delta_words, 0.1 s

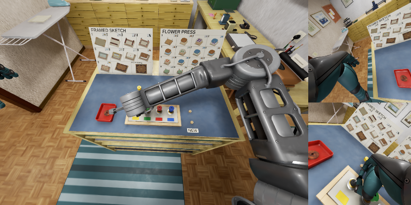R -101 489 281, 0 100 0, -16 0 99, 1, tips 18 34 106, 19 57 108, 7 44 64, -10 42 57. L -412 218 185, 0 100 0, 41 0 -91, 96, tips 15 12 123, 21 -106 124, 4 -106 125, -13 -107 122. Base. Head -24 58. Camera 1431, 0 85 53, 100 0 0

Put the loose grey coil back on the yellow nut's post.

R down 2 close 1t500502498i500496498m500500500r500500500 B500500500
